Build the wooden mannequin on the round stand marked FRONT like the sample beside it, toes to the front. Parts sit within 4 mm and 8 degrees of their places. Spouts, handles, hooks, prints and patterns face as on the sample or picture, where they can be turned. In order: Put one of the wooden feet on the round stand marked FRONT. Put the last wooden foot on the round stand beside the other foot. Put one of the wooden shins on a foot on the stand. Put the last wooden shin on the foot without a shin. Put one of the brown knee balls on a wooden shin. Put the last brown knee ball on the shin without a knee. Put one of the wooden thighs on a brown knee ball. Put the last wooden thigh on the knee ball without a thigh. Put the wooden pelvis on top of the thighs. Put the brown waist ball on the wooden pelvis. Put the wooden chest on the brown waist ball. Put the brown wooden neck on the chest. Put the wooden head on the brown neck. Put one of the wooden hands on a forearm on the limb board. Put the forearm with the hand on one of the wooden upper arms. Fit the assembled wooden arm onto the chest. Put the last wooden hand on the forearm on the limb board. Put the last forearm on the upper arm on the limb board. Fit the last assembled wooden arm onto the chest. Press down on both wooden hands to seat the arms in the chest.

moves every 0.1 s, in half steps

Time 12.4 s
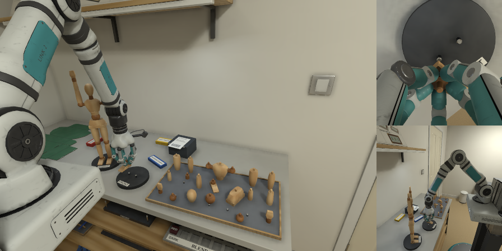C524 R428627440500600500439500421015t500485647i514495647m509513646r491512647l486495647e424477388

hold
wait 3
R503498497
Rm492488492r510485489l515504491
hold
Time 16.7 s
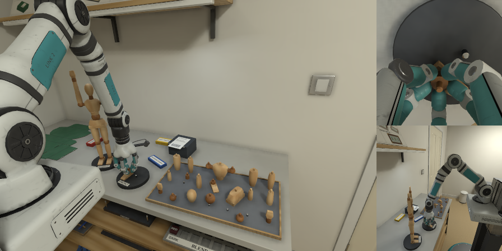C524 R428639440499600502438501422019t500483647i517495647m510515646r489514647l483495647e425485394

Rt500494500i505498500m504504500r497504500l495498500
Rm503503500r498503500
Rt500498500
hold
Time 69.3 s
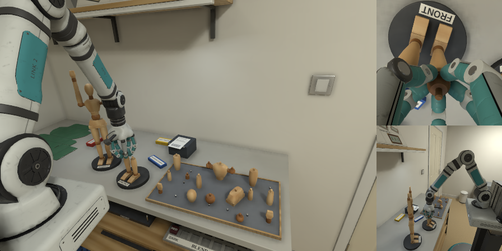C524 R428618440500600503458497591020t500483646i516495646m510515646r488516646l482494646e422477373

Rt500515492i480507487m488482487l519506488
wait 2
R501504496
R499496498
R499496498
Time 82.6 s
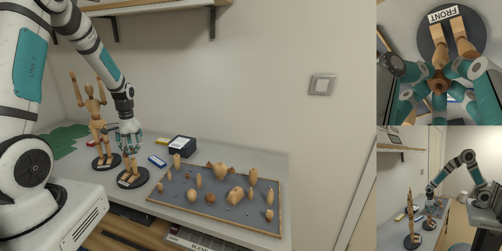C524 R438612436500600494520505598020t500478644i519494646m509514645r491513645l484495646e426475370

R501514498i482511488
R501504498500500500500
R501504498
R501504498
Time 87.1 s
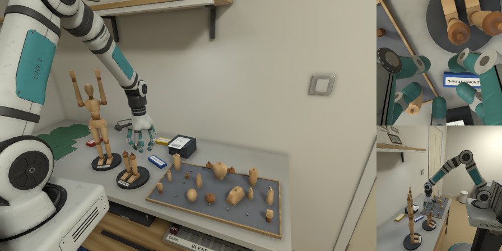C524 R453610440500600496517504598043t500470647i528491647m517524647r482525646l472490647e431476370

R597528527504494499500
R598530524504494499500
R596530525506494498500
R590528525506496498500
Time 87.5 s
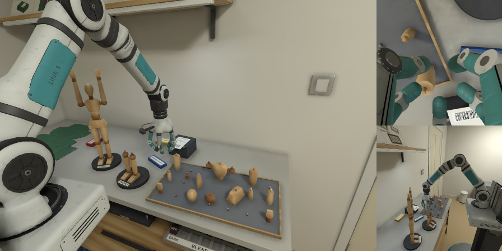C524 R473616447500600499513501599043t500470647i528491647m517524647r483525647l472490647e441484377

R579526522504496499500
R558520515
R538512508
R518504503
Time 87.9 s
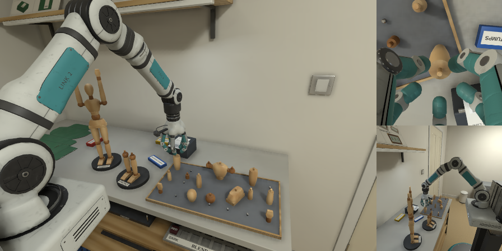C524 R484620450500600500511500599043t500470647i528491647m517524647r483525647l472490647e448490381

hold
hold
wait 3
R498498499
hold
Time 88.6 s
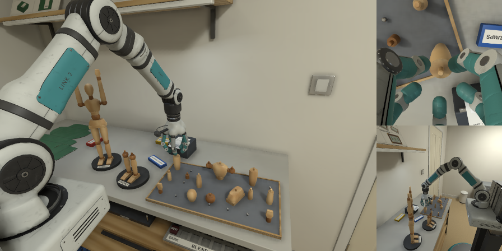C524 R484620450500600500511500599043t500470647i528491647m517524647r483525647l472490647e448491381

hold
hold
R500510500
R498522501
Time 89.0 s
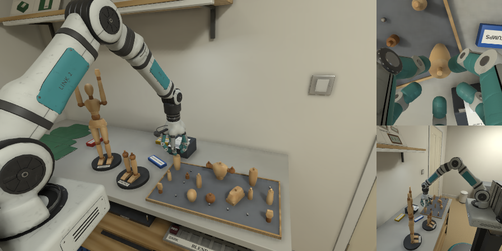C524 R484620450500600500511500599043t500470647i528491647m517524647r483525647l472490647e448491382

R498532501
R499534498
R501530498
R501520498
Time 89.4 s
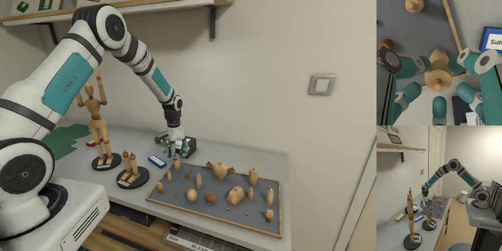C524 R484628450500600500511500599043t500470647i528491647m517524647r483525647l472490647e450495385

R499510498
hold
hold
hold
Rt500503500i497501500m498497500r502497500l503501500
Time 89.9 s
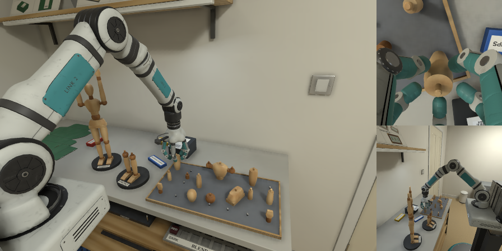C524 R484630450500600500511500599043t500471647i528491647m517524647r483525647l472490647e450496385

Rt500505500i495501500m497496500r503495500l505502500
Rt500505500m497496500
Rt500505500i495502500m497496500r503495500l505502500
Rt500505500i495502500m497496500r503495500l505502500
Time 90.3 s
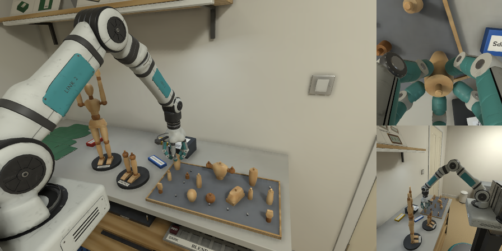C524 R484630450500600500511500599032t500476647i523492647m514519647r486519647l477492647e450496385

Rt500505500i495502500m497496500r503495500l505502500
Rt500501499i499500499m499499499r501499499l501501499
Rt500506497i492503495m495492495r506492495l509503495
Rt500511494i484505491m490486491r510486490l516505491
Rt500515492i479507488m487482488r513481487l521507488
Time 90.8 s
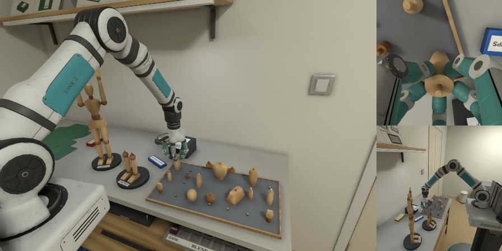C524 R484630450500600500511500599028t500478646i521493646m513518646r487518647l479493646e450496385

R501488498
R501472498i481507489r512483488
R495448497501498502500
R486422496501494502500
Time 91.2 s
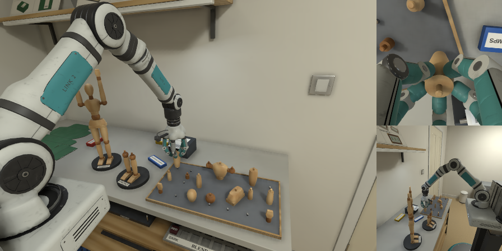C524 R484624450500600500511500599027t500479646i521493646m512517646r488518646l479493646e449493383

R469410492500488500500
R442414487500484500500
R419428483500480500500
R406442483500478500500
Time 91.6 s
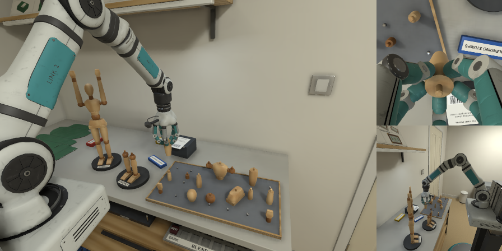C524 R475608449500600501502499600027t500479646i521493646m512517646r488517646l479493646e440481374

R399454480498478501500
R399458480498480501500
R398458479500480500500
R397458479501480502500
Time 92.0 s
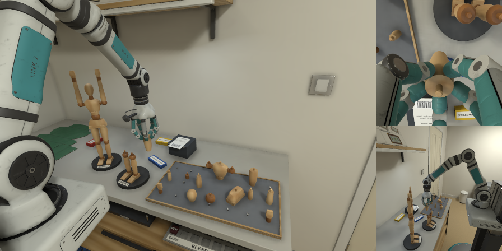C524 R451598444501600500484500599027t500479646i521493646m512517646r488517646l479493646e429473365

R401460480501482502500
R410464484499486502500
R430470486499490502500
R451480489
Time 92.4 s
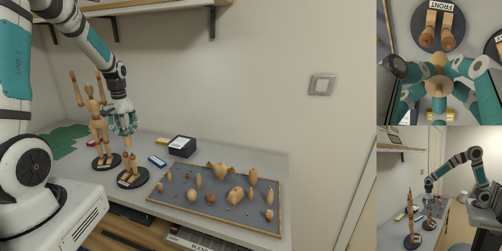C524 R433591441500600500474500597027t500479646i521493646m512517646r488517646l479493646e422469358

R473488493
hold
hold
R501498498
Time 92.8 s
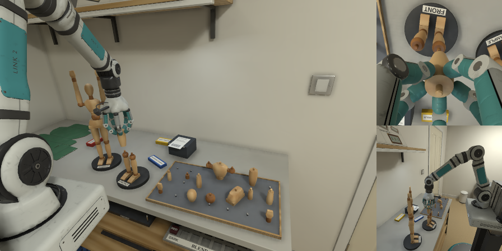C524 R428589440500600500473500596027t500479646i521493646m512517646r488517646l479493646e421468356

hold
R501502496
R501512496
R501520498
